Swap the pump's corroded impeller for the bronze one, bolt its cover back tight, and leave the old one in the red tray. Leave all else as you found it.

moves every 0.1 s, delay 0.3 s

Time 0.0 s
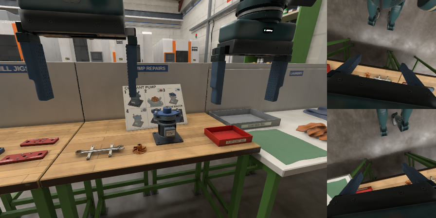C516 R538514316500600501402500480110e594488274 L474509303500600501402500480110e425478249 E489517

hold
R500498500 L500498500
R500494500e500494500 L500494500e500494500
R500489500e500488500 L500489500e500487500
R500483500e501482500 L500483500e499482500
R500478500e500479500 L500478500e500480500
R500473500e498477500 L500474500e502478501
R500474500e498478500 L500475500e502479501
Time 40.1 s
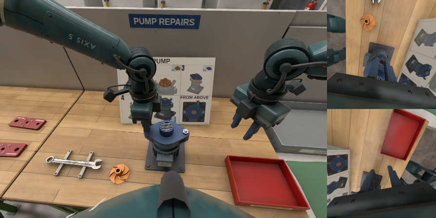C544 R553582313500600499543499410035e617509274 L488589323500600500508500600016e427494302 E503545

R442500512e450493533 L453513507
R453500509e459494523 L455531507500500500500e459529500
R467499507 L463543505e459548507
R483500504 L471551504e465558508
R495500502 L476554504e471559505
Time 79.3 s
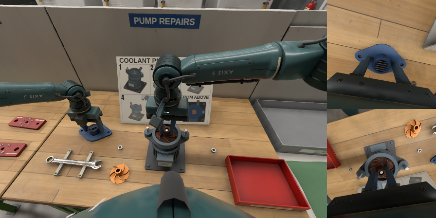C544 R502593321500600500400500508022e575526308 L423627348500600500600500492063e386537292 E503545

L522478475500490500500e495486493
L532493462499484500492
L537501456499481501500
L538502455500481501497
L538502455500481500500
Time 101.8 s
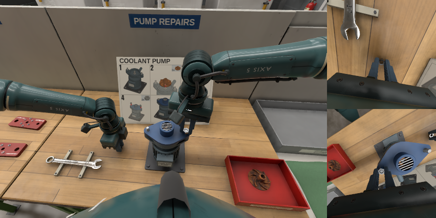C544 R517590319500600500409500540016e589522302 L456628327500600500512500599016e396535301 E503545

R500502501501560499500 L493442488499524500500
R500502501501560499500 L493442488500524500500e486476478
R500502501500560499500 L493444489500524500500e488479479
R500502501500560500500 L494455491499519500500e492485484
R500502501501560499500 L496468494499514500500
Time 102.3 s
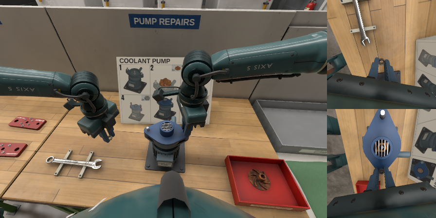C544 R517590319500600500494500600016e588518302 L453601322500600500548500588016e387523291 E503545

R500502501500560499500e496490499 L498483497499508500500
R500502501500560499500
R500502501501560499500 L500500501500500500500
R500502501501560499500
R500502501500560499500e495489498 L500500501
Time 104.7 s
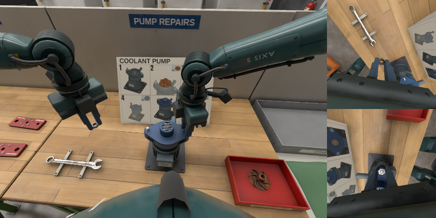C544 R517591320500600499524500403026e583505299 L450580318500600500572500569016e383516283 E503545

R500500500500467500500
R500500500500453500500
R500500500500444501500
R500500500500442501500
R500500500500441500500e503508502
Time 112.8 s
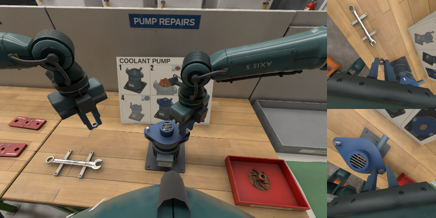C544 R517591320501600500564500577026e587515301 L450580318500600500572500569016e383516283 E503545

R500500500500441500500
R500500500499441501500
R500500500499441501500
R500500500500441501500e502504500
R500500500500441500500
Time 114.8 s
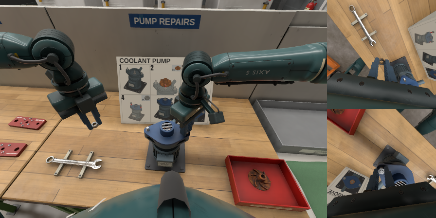C544 R517591320500600500428500430016e590525302 L450580318500600500572500569016e383516283 E503545

R501500500500525499500
R501500500500541499500e498494500
R501500500500553499500
R500500500500558499500
R500500500500559499500e499492499
R500500500501558499500
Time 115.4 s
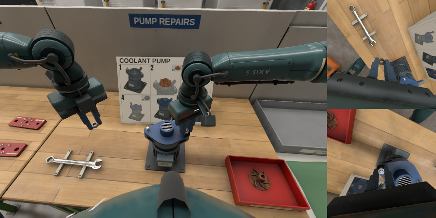C544 R517591319500600500413500451016e590524302 L450580318500600500572500569016e383516283 E503545

R500500500501558499500
R500500500500559499500
R500500500500559500500
R500500500500559499500e498491499
R500500501500559499500
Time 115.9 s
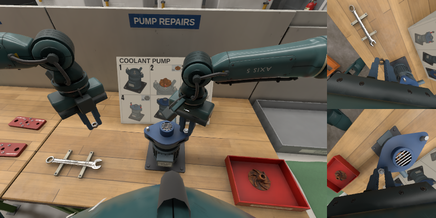C544 R517591319500600500421500562016e589521302 L450580318500600500572500569016e383516283 E503545

R499500501501559499500
R499500501501559499500
R499500501501559500500
R499500501501559500500e498491498
R500500501501559499500
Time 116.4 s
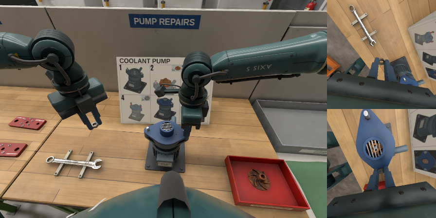C544 R517591319500600500519500598016e588518302 L450580318500600500572500569016e383516283 E503545

R500500502501559499500
R500500502501559499500
R500500502501559499500e496488498
R500500502501559499500
R500500502501559499500
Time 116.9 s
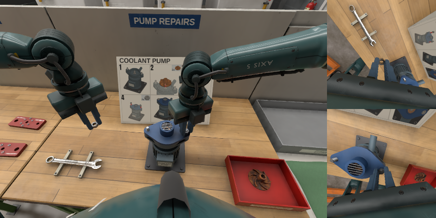C544 R517591319500600499596500529016e587514301 L450580318500600500572500569016e383516283 E503545

R500500502500559499500
R500500502500557499500
R501500502501547499500e495488497
R501500501501534499510
R501500501500518499500
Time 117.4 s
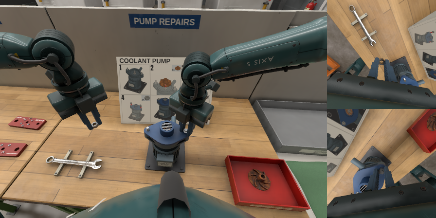C544 R517591319500600500577500436016e585509300 L450580318500600500572500569016e383516283 E503545

hold
hold
R500500500500500500500
hold
hold
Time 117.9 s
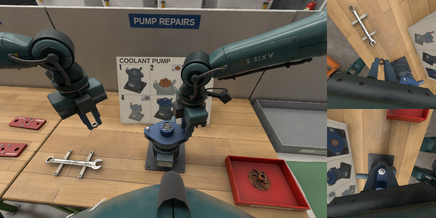C544 R517591319500600500524500403026e583506299 L450580318500600500572500569016e383516283 E503545

R500500500500488500500
R500500500500474500500
R500500500500459500500
R500500500500447501500
R500500500500442501500
R500500500500441500500e503508502
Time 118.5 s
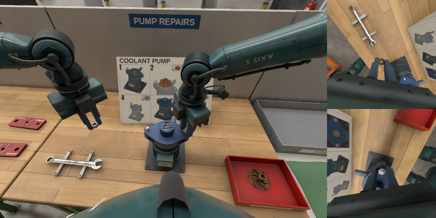C544 R517591320500600500548500412026e584507300 L450580318500600500572500569016e383516283 E503545

R500500500500441500500
R500501500500441500500
R500501500499442501500
R500500500499441501500e503506501
R500499500500441501500
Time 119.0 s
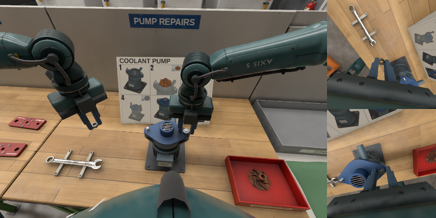C544 R518591320500600500600500500026e586512301 L450580318500600500572500569016e383516283 E503545

R500500499500441500500
R500501499500441500500
R500500501500441501500
R500500500500442501500e502505500
R500500500500442500500
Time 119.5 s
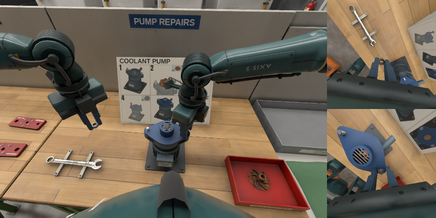C544 R517591319500600500546500589026e588517302 L450580318500600500572500569016e383516283 E503545

R500500500500441500500
R500500500499441500500
R500500500499441500500e500504501
R500500500500441501500
R499500500500441501500
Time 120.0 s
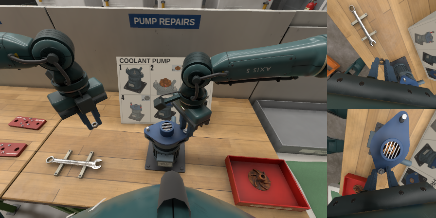C544 R517591320500600501443500582026e589520302 L450580318500600500572500569016e383516283 E503545

R500500500499441500500
R500500500500441500500e499504501
R500500500500443501500
R500500500500453500500
R500500500500467500474
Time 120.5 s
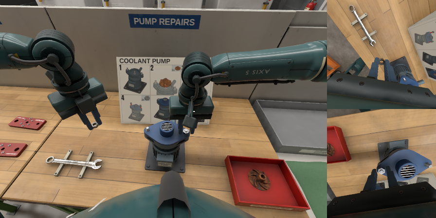C544 R517591320500600500400500498026e590524302 L450580318500600500572500569016e383516283 E503545

R500500500500482500500
hold
hold
R500500500500502500500
R500500500500512500500
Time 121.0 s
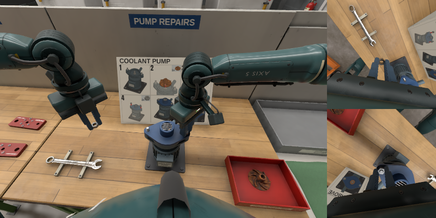C544 R517591319500600500428500430016e590526302 L450580318500600500572500569016e383516283 E503545

R500500500500525500500e498496500
R500500500500541499500
R500501500500553499500
R500501500500557499500e500493499
R500500500500558500500
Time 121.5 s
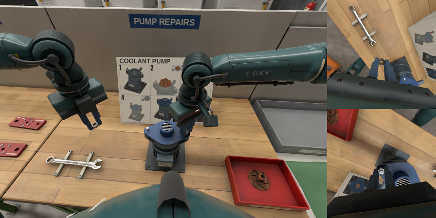C544 R517591319500600500413500451016e590525302 L450580318500600500572500569016e383516283 E503545

R500500500500559499500
R500500500500559499500
R500500500501559499500
R500500500501559499500e498492499
R500500501501559499500
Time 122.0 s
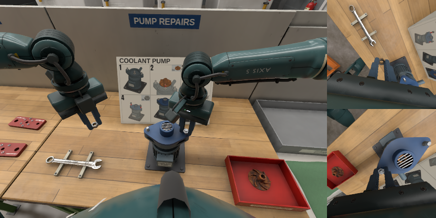C544 R517591319500600500415500553016e589522302 L450580318500600500572500569016e383516283 E503545

R500500501500559500500
R500500501500559500500e498493499
R500500501501559499500
R500500501501559499500
R500500501501559499500
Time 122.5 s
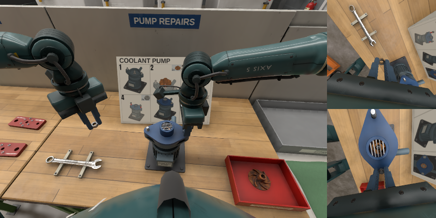C544 R517591319500600500497500600016e589519302 L450580318500600500572500569016e383516283 E503545

R500500501501559499500e496491499
R500500501501559499500
R500500501501559499500
R500500502501558499500e496491499
R500500502500558499500
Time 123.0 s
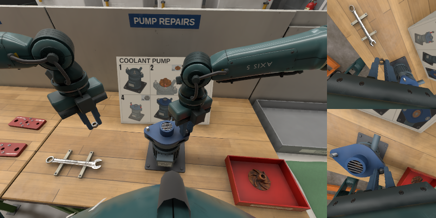C544 R517591319500600500592500539016e587515301 L450580318500600500572500569016e383516283 E503545

R500500502500559499500e495488498
R500500501501559499500
R500500501501557499500
R500500501500547499500
R501500501500534499510
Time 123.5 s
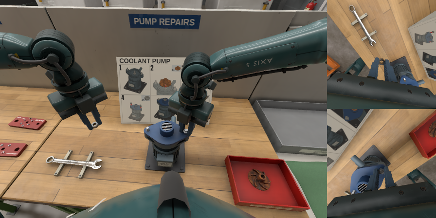C544 R517591319500600499584500445016e585511301 L450580318500600500572500569016e383516283 E503545

R501500501500519499500
hold
hold
hold
hold
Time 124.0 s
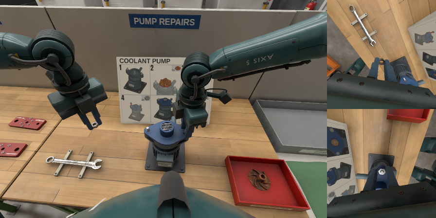C544 R517591320500600500524500403026e584507300 L450580318500600500572500569016e383516283 E503545

R500500500500488500500
R500500500500474501500
R500500500500459501500
R500500500500447500500e503507502
R499500500500442500500
R500501500500441500500
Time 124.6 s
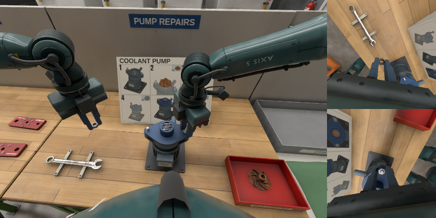C544 R517591319500600500548500412026e584508300 L450580318500600500572500569016e383516283 E503545

R500501500500441501500
R501500500499441501500e503508501
R500500500500441500500
R500500500500441500500
R500500500500441501500
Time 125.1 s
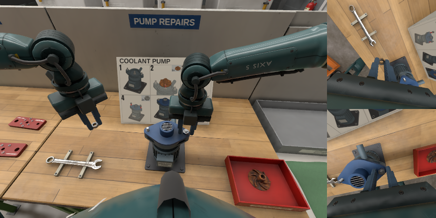C544 R517592319500600500599500489026e586514301 L450580318500600500572500569016e383516283 E503545

R500500500500442501500
R500500500500442500500e500504501
R500500500499441500500
R500500500499441500500
R500500500500441501500
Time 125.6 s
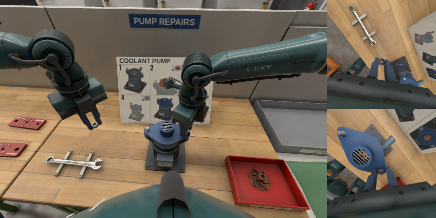C544 R517591319500600500547500589026e588518302 L450580318500600500572500569016e383516283 E503545

R500500500500441501500e502504500
R500500500500441500500
R500500500500441500500
R500500500499441500500
R500500500499441501500e502504500
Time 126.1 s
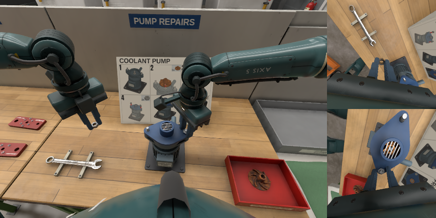C544 R517591320500600500443500582026e589521302 L450580318500600500572500569016e383516283 E503545

R500500500500441501500
R500500500500441500500
R500501500500444500500
R499500500500454500500
R500500500500466500474e500500500
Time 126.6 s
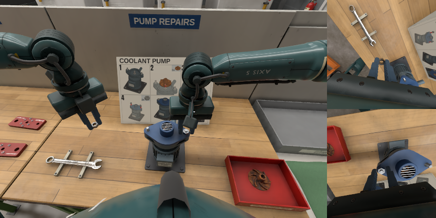C544 R517591320500600500401500487026e590524302 L450580318500600500572500569016e383516283 E503545

R500500500500481500500
hold
hold
R501500500500502500500
R501500500500513500500
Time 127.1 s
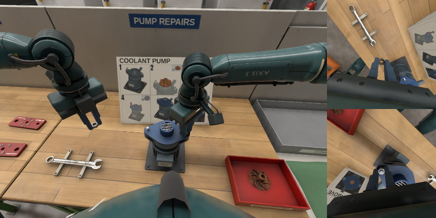C544 R517591319500600500428500430016e590525302 L450580318500600500572500569016e383516283 E503545

R501500500500526500500
R501500500500541500500
R500500500500553499500e498494500
R500500500500559499500
R500500500500560499500
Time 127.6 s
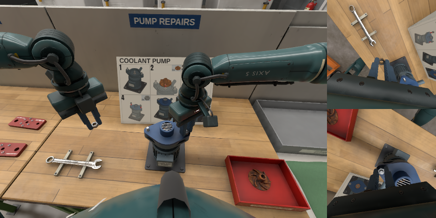C544 R517591319500600500412500452016e590525302 L450580318500600500572500569016e383516283 E503545

R500500500500560499500
R500500500500560499500e499491499
R500500500500560499500
R500500500501560499500
R500500500501560499500
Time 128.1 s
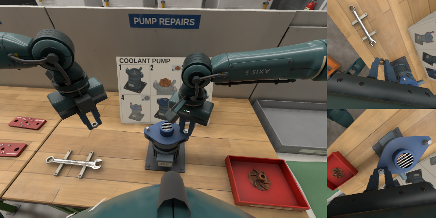C544 R517592320500600500417500555016e589523302 L450580318500600500572500569016e383516283 E503545

R499500501500559499500
R499500501500559500500e497492499
R499500501501560500500
R499500501501560499500
R500500501501560499500
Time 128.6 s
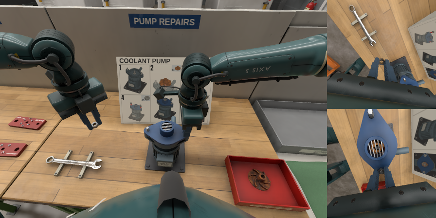C544 R517592319500600500512500599016e588520302 L450580318500600500572500569016e383516283 E503545

R500500501501560500500
R500500502501560500500e497489498
R500500502501560499500
R500500502501560499500
R500500502501560499500
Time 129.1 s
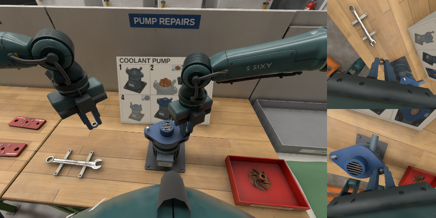C544 R517592319500600499594500534016e588516301 L450580318500600500572500569016e383516283 E503545

R500500502501558499500
R500500502500548499500
R501500502500535499500
R501500502501520500500
hold
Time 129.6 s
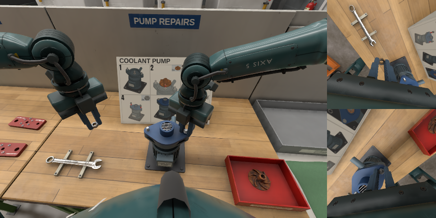C544 R517592319500600500575500433016e586511301 L450580318500600500572500569016e383516283 E503545

hold
hold
R500500501500501500514
hold
hold
hold
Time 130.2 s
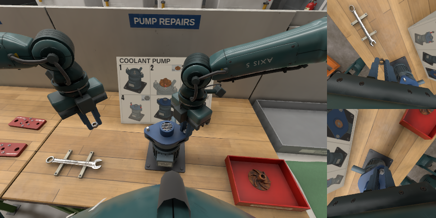C544 R517592319500600500557500418016e585510300 L450580318500600500572500569016e383516283 E503545

R500494500e499493498 L507500500
R500484500 L519500502
R509476497500500500505 L534501504
R524474492 L549501505
R539479487500500500511 L559501506
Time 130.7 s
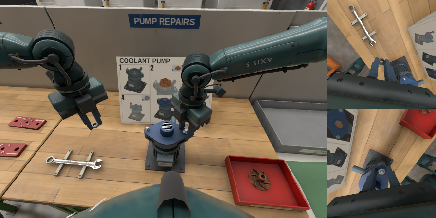C544 R517592319500600500556500417030e585509300 L450580318500600500572500569016e384515284 E503545

R551487482 L561501506
R557493480500500500508 L554501505e549492526
R559495480 L542501504
R559495479499500499508 L526501503
R559496479499500499500 L511500501
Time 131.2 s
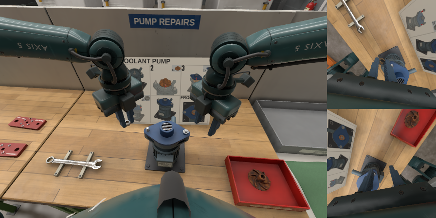C544 R532580314500600500556500417044e600505289 L477581320500600500572500569016e405511301 E503545

R558496479500499499508
R559495479 L499500500
R559495480499500500508
R559496480 L499500500500500501500
R553496482499500499504
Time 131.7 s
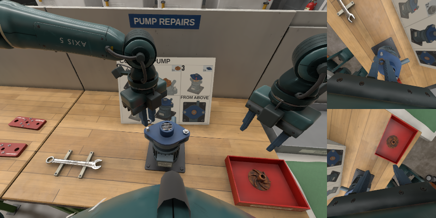C544 R564577303499600500556501417067e626515261 L490581321501600500572500569016e417509306 E503545

R541497485 L500500500
R526498491
R512499497
hold
hold
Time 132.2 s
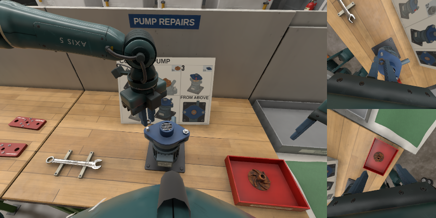C544 R592575294499600500556501417079e635536234 L489581321500600500572500569016e417509306 E503545

hold
L499504501
L498509502
L497515502
L497517502
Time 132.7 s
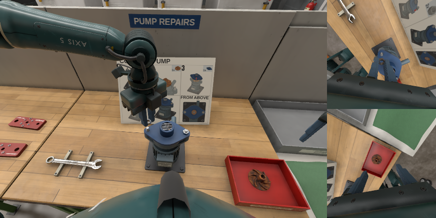C544 R595575293500600500556500417079e635537232 L489581321500600500572500569016e417509306 E503545

L498515501
L499512501
L500508500
L501506500500502500500
L500503500500512500500
